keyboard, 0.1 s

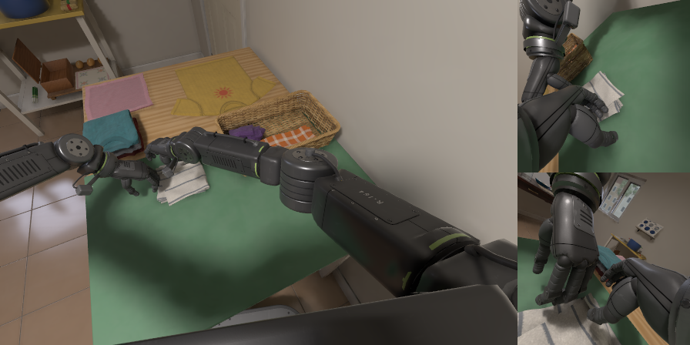R -295 555 420, -34 94 3, -79 -30 53, 50, tips 12 8 104, 18 70 105, 3 70 105, -11 71 102, -23 73 92. L -322 573 337, -3 100 -9, -92 -6 -39, 34, tips 12 -16 104, 18 -63 105, 3 -62 105, -11 -63 103, -23 -64 92. Base. Head -8 55. Camera 1413, 0 82 57, 100 0 0

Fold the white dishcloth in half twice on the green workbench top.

R> a2 f3 s1 L> f3 s1 e1 x1
